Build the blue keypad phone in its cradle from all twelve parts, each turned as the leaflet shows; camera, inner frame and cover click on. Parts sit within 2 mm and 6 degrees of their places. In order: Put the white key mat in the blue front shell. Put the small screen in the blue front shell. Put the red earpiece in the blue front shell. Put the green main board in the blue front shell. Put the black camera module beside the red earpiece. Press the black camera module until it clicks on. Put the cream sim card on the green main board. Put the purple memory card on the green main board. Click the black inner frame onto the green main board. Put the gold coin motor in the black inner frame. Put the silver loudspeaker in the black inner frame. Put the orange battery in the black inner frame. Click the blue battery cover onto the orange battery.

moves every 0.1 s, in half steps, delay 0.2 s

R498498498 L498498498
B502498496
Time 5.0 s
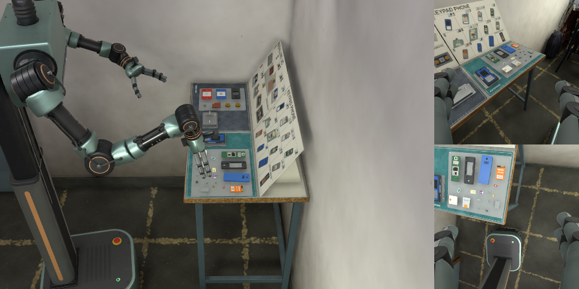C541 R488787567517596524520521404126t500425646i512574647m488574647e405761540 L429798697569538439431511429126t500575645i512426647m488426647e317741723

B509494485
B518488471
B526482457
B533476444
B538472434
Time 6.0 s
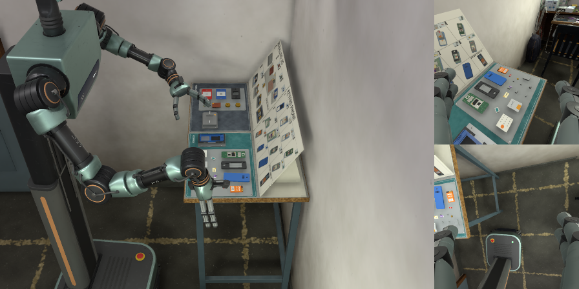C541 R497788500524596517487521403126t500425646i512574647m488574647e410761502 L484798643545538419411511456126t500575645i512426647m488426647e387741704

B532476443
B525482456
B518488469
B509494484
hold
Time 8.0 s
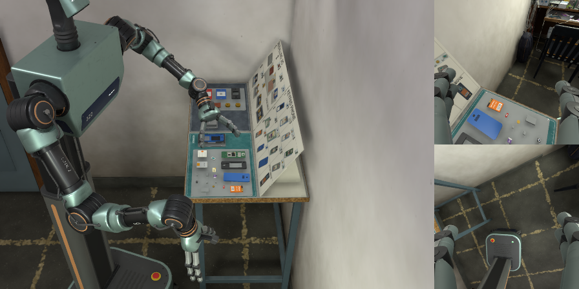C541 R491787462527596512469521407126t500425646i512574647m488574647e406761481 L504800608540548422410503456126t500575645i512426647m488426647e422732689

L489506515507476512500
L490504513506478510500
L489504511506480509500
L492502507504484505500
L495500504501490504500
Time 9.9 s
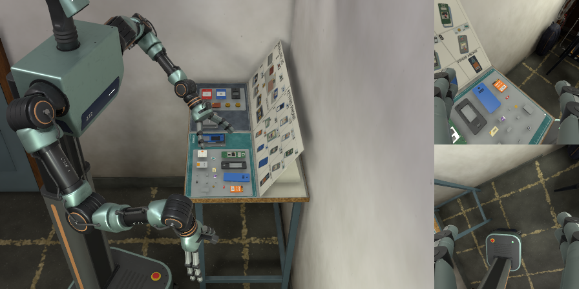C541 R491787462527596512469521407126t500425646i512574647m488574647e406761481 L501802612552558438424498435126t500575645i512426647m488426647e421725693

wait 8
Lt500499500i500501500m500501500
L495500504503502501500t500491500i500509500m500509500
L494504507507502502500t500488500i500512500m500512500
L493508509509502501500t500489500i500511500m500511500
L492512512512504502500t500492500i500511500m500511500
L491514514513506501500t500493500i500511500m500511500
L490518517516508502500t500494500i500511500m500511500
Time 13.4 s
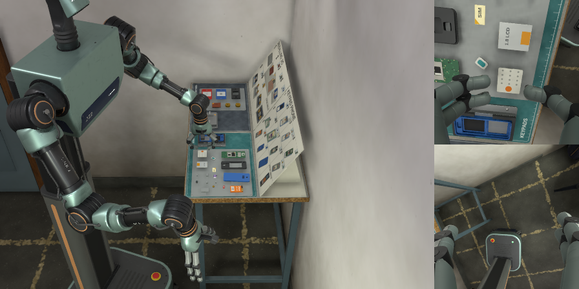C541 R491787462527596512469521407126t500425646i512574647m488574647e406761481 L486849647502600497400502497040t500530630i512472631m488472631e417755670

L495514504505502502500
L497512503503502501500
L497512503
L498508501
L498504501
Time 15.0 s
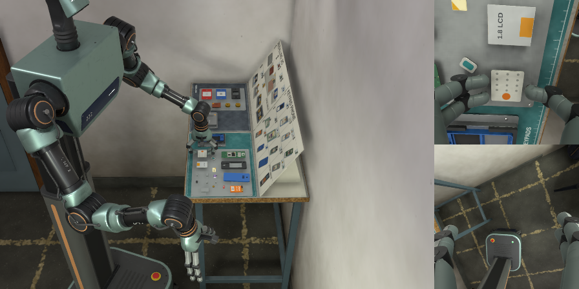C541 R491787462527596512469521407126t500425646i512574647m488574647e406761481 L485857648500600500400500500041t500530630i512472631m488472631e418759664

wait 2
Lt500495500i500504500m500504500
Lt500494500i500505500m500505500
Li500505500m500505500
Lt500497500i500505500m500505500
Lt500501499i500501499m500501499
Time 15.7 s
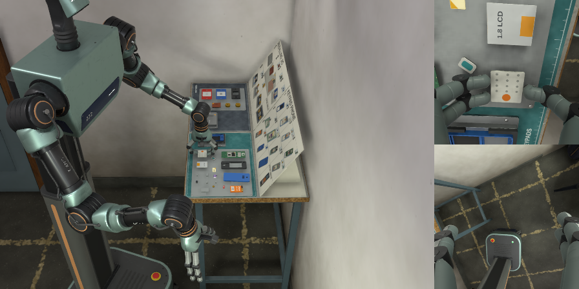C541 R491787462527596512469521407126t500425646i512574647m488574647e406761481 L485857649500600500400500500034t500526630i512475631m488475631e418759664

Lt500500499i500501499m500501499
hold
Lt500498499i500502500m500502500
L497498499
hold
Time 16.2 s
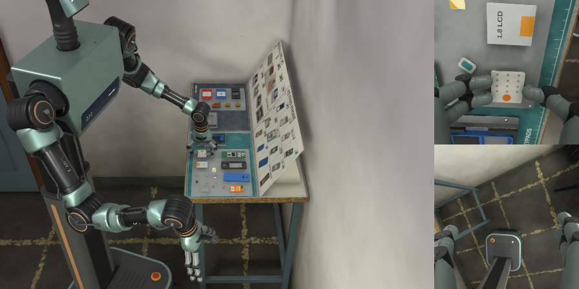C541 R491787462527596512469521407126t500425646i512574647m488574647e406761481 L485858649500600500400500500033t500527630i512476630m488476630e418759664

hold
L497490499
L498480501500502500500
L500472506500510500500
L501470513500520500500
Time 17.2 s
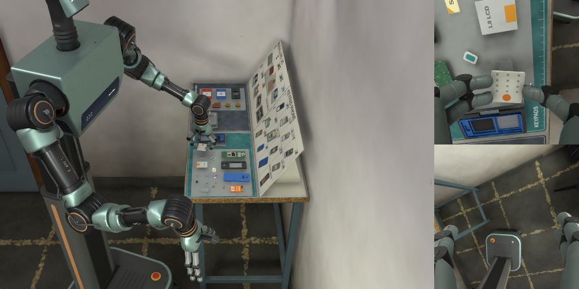C541 R491787462527596512469521407126t500425646i512574647m488574647e406761481 L486849654500600500405500531033t500527630i512476631m488476631e419752673

L504494548500580500500
L503498546500580500500
L503502544500578500500
L503506540499572498500
L503510533499560498500
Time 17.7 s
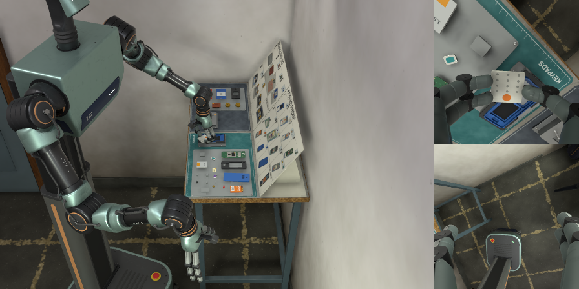C541 R491787462527596512469521407126t500425646i512574647m488574647e406761481 L487848666499600500449500586033t500527630i512476631m488476631e422746679

L501512525500546500500
L501510519500536500500
L501512513500526500500
L499512509502518499500
L498512505501512497500
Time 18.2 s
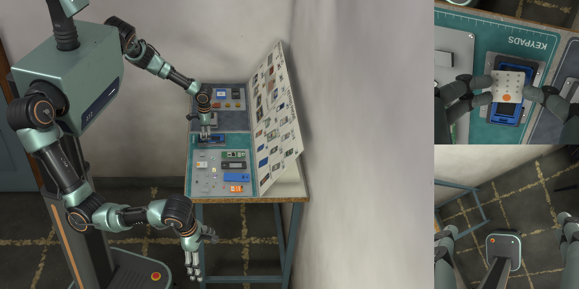C541 R491787462527596512469521407126t500425646i512574647m488574647e406761481 L488852674499600499494501600033t500527630i512476631m488476631e424747678

L497512503499508498500
hold
L498502501
hold
hold
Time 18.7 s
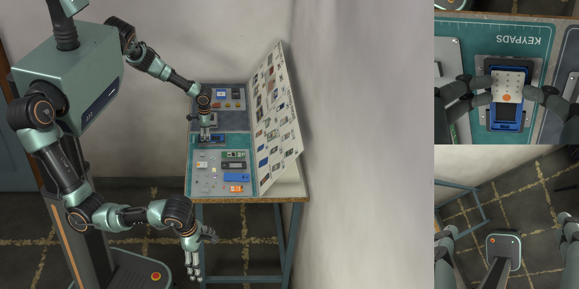C541 R491787462527596512469521407126t500425646i512574647m488574647e406761481 L488855675500600499501501600033t500527630i512476631m488476631e424749676

hold
hold
L498500501
L498502501
L497502499
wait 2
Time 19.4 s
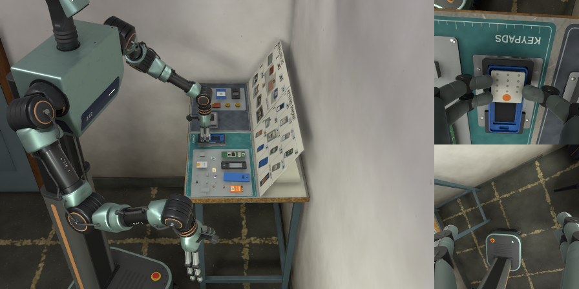C541 R491787462527596512469521407126t500425646i512574647m488574647e406761481 L488856675500600499500501600033t500527630i512476631m488476631e424749675

hold
Lt500499500m500501500
Lt500501500i500501500m500501500
Lt500502500i500498500m500498500
Lt500502500i500497500m500497500
Lt500501500
hold
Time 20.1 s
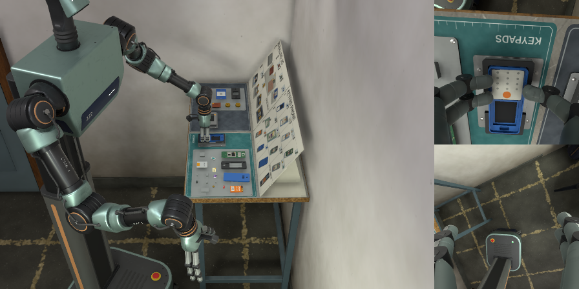C541 R491787462527596512469521407126t500425646i512574647m488574647e406761481 L488856675500600499500501600036t500528630i512475631m488475631e424749675

hold
Lt500499500
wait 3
L499488498500498500500t500505500i500495500m500495500
L498476494500494500500
L495472483500482500500
L494476468500468500500
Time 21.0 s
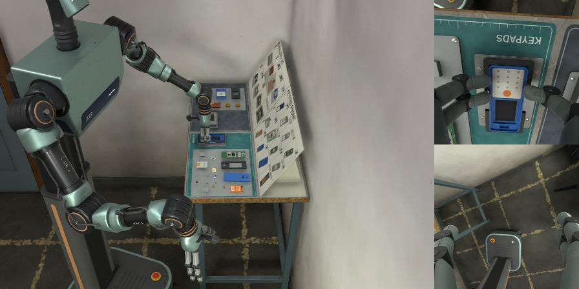C541 R491787462527596512469521407126t500425646i512574647m488574647e406761481 L489853674500600499499501600043t500531630i512471631m488471631e424748677

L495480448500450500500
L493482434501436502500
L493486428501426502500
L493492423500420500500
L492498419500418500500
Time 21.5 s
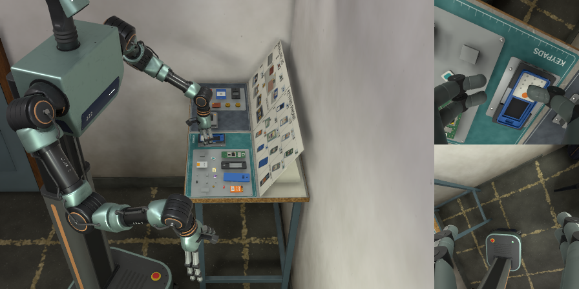C541 R491787462527596512469521407126t500425646i512574647m488574647e406761481 L487849659499600500447500585047t500533630i512469631m488469631e421749676

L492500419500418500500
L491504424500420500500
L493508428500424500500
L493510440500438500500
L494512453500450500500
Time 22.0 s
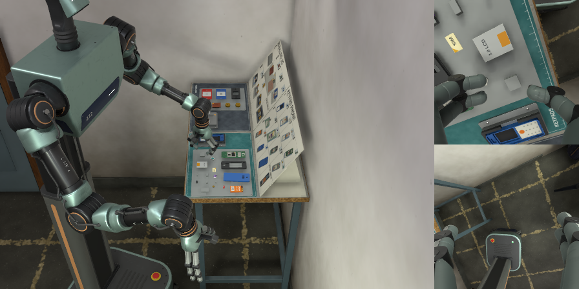C541 R491787462527596512469521407126t500425646i512574647m488574647e406761481 L486850641500600500406500535047t500533630i512469631m488469631e416759664

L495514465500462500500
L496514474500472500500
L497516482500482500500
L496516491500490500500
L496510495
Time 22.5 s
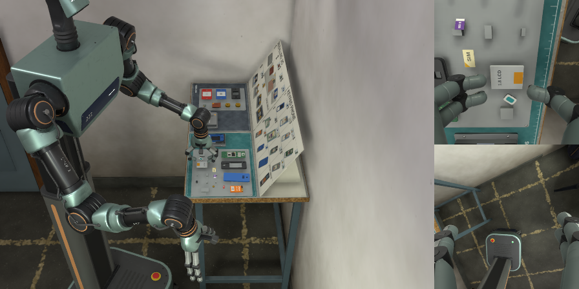C541 R491787462527596512469521407126t500425646i512574647m488574647e406761481 L485854632500600500400500503047t500533630i512469631m488469631e415765654

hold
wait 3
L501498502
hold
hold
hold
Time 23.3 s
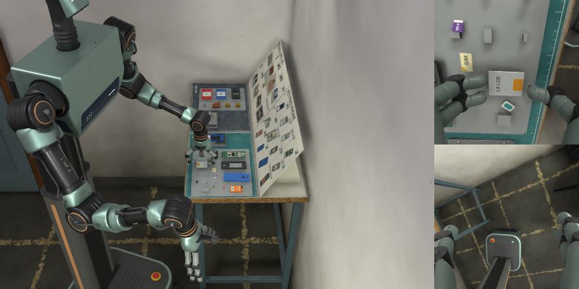C541 R491787462527596512469521407126t500425646i512574647m488574647e406761481 L485855631500600500400500501047t500533630i512469631m488469631e415765653

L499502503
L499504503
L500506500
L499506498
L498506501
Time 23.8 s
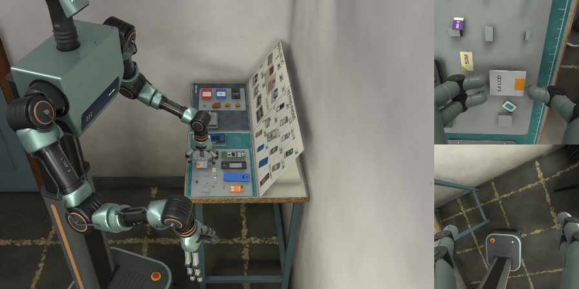C541 R491787462527596512469521407126t500425646i512574647m488574647e406761481 L485856631500600500400500501047t500533630i512469631m488469631e416765653

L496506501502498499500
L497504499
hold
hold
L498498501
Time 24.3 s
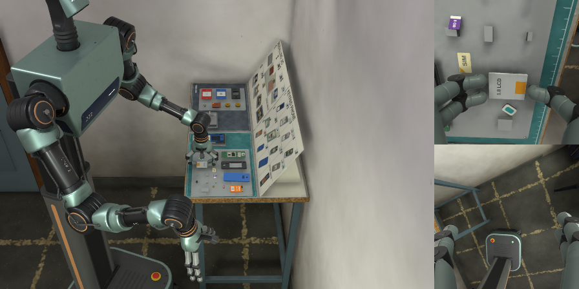C541 R491787462527596512469521407126t500425646i512574647m488574647e406761481 L485858631500600500400500500047t500533630i512469631m488469631e416766652

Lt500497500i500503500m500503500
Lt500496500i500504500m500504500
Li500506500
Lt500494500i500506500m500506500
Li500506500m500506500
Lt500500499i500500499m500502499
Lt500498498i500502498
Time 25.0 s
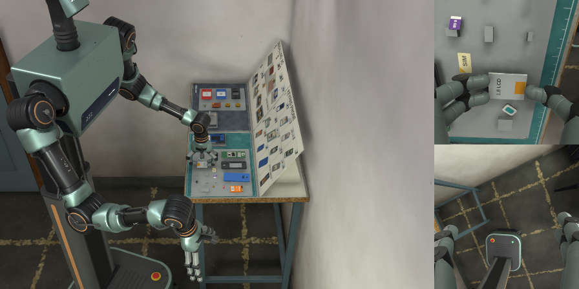C541 R491787462527596512469521407126t500425646i512574647m488574647e406761481 L485858631500600500400500500039t500529631i512473632m488473632e416766652

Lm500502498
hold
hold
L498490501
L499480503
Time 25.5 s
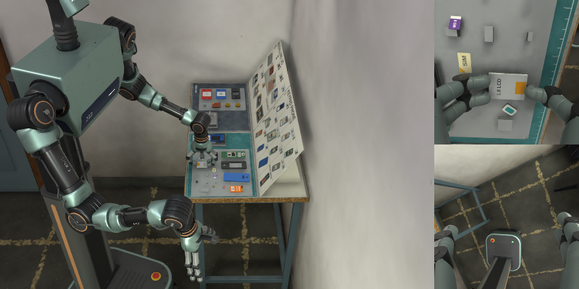C541 R491787462527596512469521407126t500425646i512574647m488574647e406761481 L485858631500600500400500500039t500530630i512474631m488474631e416766652

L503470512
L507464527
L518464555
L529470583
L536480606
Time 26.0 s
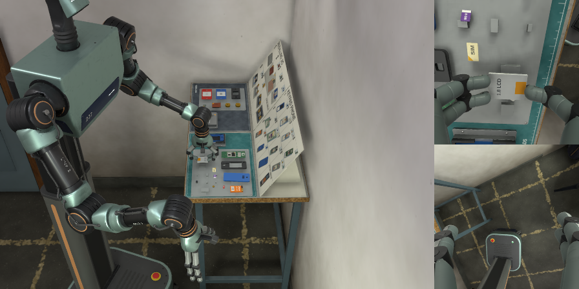C541 R491787462527596512469521407126t500425646i512574647m488574647e406761481 L488850640500600501400500500039t500530630i512474631m488474631e417762660

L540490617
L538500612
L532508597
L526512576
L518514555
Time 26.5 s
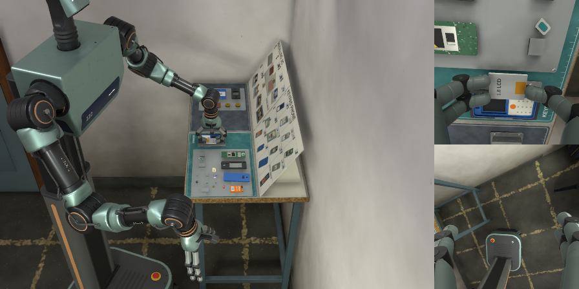C541 R491787462527596512469521407126t500425646i512574647m488574647e406761481 L498850667500600500400500500039t500530630i512474631m488474631e428752672

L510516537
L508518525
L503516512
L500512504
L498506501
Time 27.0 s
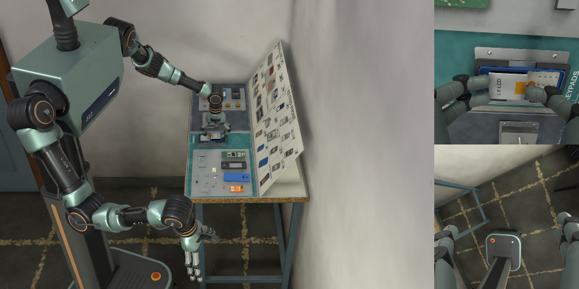C541 R491787462527596512469521407126t500425646i512574647m488574647e406761481 L501855675500600500400500500039t500530630i512474631m488474631e434753670

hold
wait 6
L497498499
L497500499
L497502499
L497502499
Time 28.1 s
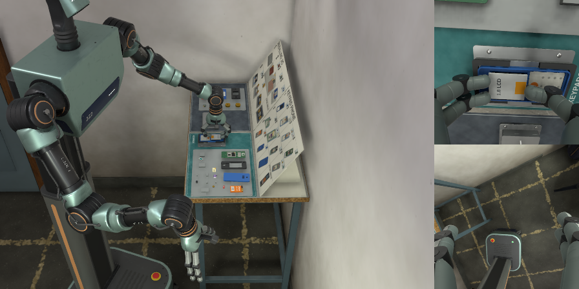C541 R491787462527596512469521407126t500425646i512574647m488574647e406761481 L501855675500600500400500500039t500530630i512474630m488474631e434753669

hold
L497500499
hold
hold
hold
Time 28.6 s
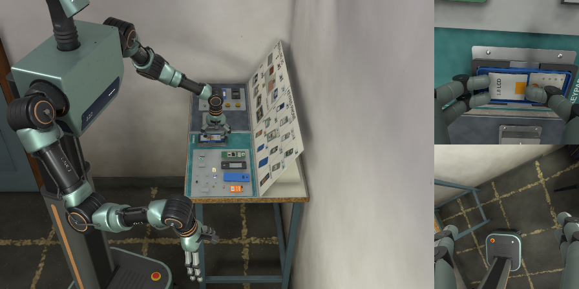C541 R491787462527596512469521407126t500425646i512574647m488574647e406761481 L501856675500600500400500500039t500530630i512474631m488474631e434754668

Lt500499500i500501500m500501500
Lt500501500i500501500m500501500
Lt500502500i500498500m500498500
Lt500502500i500497500m500497500
Lt500501500
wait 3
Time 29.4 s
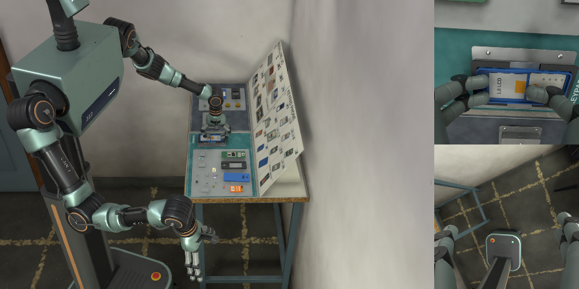C541 R491787462527596512469521407126t500425646i512574647m488574647e406761481 L501856675500600500400500500043t500531630i512471631m488471631e434754668

L499486496t500489500i500508500m500509500
L498474490t500486500i500512500m500512500
L500470472t500487500i500512500m500512500
L503474447499502498500t500492500i500511500m500511500
L506478413499504498500t500495500i500505500m500505500
L510480389499504498500t500499500i500502500m500502500
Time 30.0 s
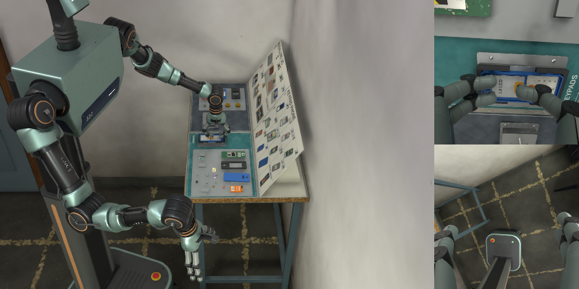C541 R491787462527596512469521407126t500425646i512574647m488574647e406761481 L501851667501600500400501501015t500517630i512485631m488485631e432753670

L512484373499504496500t500503499i500503499m500503499
L513490366499506496500t500500499i500502500m500502500
L513496366501506497500t500500499m500501499
L512498362501506497500t500498499i500501499m500501499
L511504366499504496500t500499500i500501500m500501500
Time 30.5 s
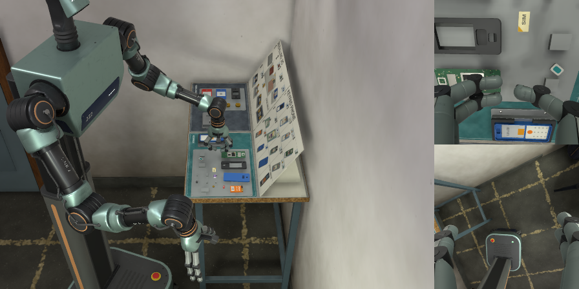C541 R491787462527596512469521407126t500425646i512574647m488574647e406761481 L505849633503600500400503506012t500516629i512487631m488488630e430763654

L512508373499504496500t500498500m500502500
L510512395499504498500i500501500
L505514416499504498500t500499500m500501500
L504514440t500499500i500499500m500499500
L502516456499502498500i500499500
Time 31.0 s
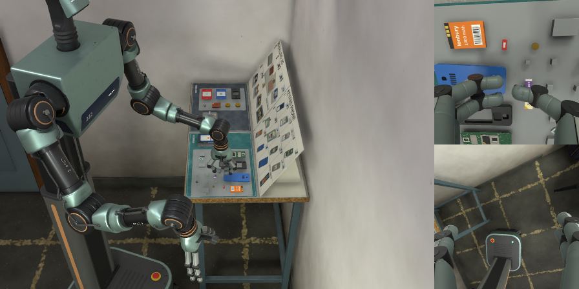C541 R491788462527596512469521407126t500425646i512574647m488574647e406761481 L508851607505600499401505509008t500514629i512488630m488489630e432771630

L500516474
L499516486
L500508494
hold
L498498501
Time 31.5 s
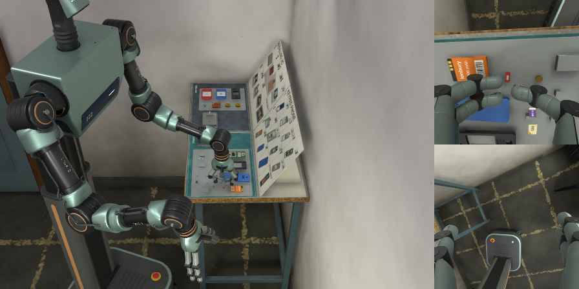C541 R491788462527596512469521407126t500425646i512574647m488574647e406761481 L509855600506600499401506510009t500514629i512487630m488488630e434771623

hold
hold
hold
L499500503
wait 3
L499500503501502497500
L499502503
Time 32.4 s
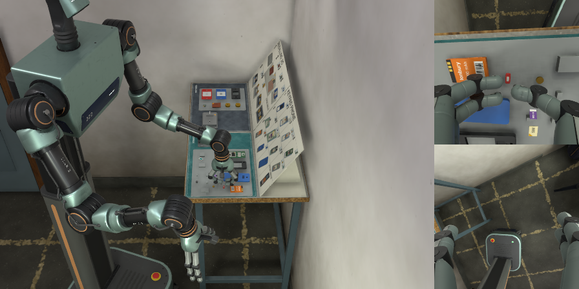C541 R491787462527596512469521407126t500425646i512574647m488574647e406761481 L509856600506600499401506510009t500514629i512487630m488488630e434771623

L496506501500502500500
L498508501
L500510500
L500508500
L498508501
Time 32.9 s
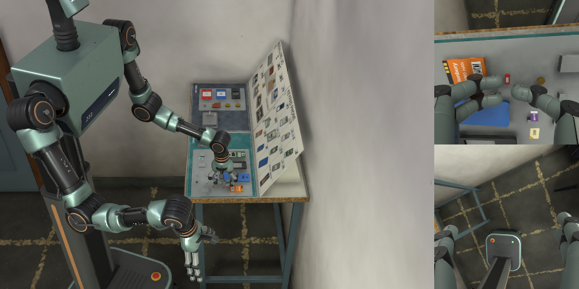C541 R491787462527596512469521407126t500425646i512574647m488574647e406761481 L509858600506600499401506511009t500514629i512487630m488488630e434771623

L498508501
hold
hold
hold
Lt500495500i500505500m500504500
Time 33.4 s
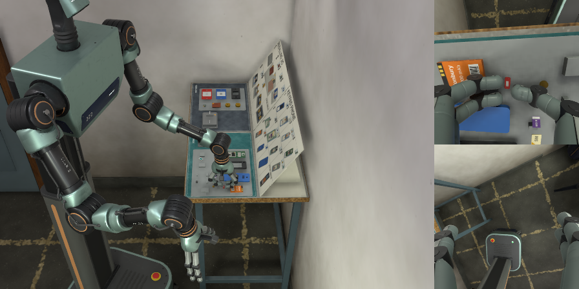C541 R491787462527596512469521407126t500425646i512574647m488574647e406761481 L509860600506600499401506511009t500514629i512487630m488488630e435771622

hold
Li500505500m500504500
Lt500496500i500505500m500505500
Lt500501500i500501500m500499500
Li500501499m500499500
Lt500501499
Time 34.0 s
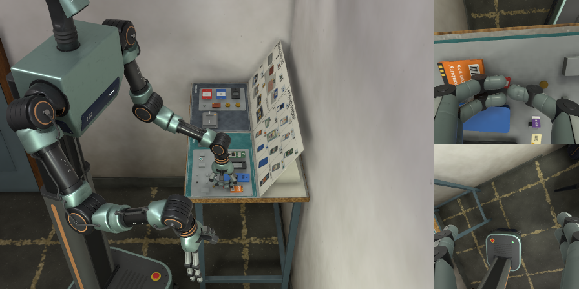C541 R491787462527596512469521407126t500425646i512574647m488574647e406761481 L509859600506600499401506511001t500510630i512492632m488493630e435771622

Lt500498500i500502499m500501500
hold
hold
Lt500499499
L498494501
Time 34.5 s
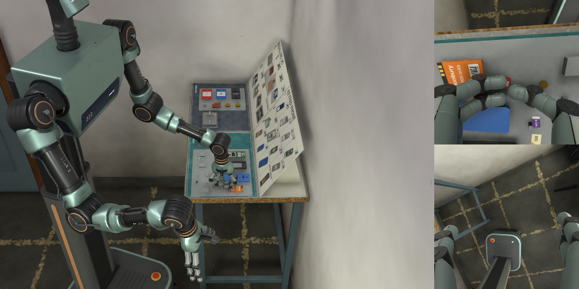C541 R491787462527596512469521407126t500425646i512574647m488574647e406761481 L509860600506600499401506511000t500510630i512492631m488493630e435771622

L498486501
L498478505
L499470513
L498468533502498499500
L496470555501494497500
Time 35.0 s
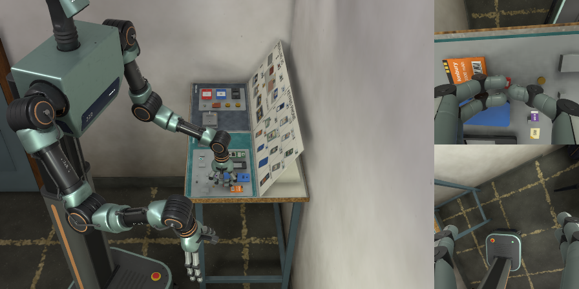C541 R491788462527596512469521407126t500425646i512574647m488574647e406761481 L509855602506600499401506511000t500510630i512492631m488493630e433771624

L498472581503492497500
L496474605503492497500
L497480617503492497500
L498486624505490496500
L497492622504490494500
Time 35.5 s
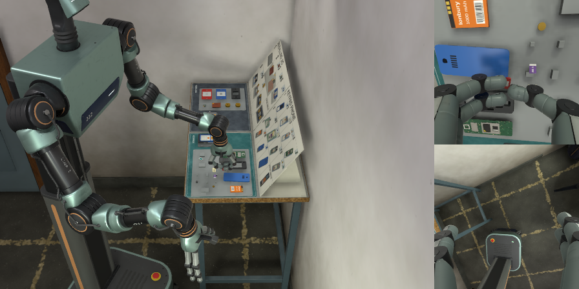C541 R491787462527596512469521407126t500425646i512574647m488574647e406761481 L508849623509600502401509505000t500510630i512492631m488493630e430768643

L496496620504490494500
L497500622504490494500
L499504621505492496500
L497508611503492497500
L497510589502492495500
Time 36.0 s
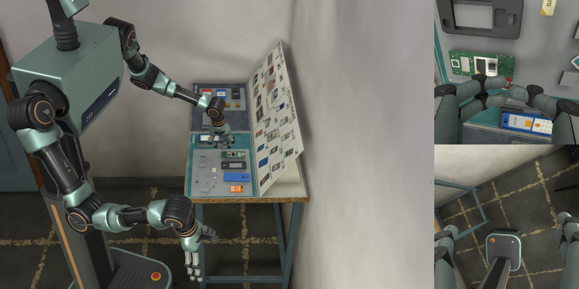C541 R491787462527596512469521407126t500425646i512574647m488574647e406761481 L508849659513599508401513496000t500510629i512492631m488493630e429758664

L496510571
L495512553503496497500
L497512540
L498512527502498499500
L498510516502498499500
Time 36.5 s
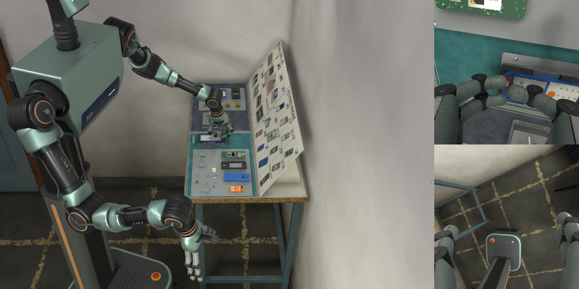C541 R491787462527596512469521407126t500425646i512574647m488574647e406761481 L508852674515598509402516492000t500510629i512492631m488493630e431753670

L499510509
L499508503
hold
hold
hold
